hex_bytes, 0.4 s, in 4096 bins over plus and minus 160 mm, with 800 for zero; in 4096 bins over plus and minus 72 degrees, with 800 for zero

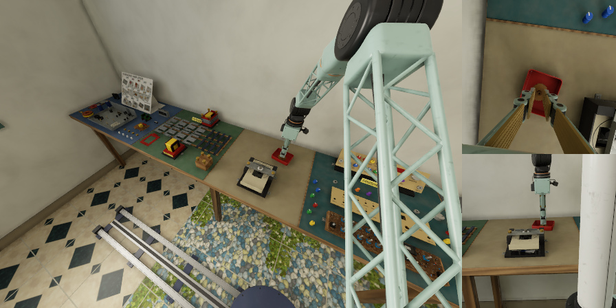R 351 732 719, 0 100 1, -48 1 -88, 23. Camera 782, 0 72 70, 100 0 0

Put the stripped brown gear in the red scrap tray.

8378B4448800800800DE8
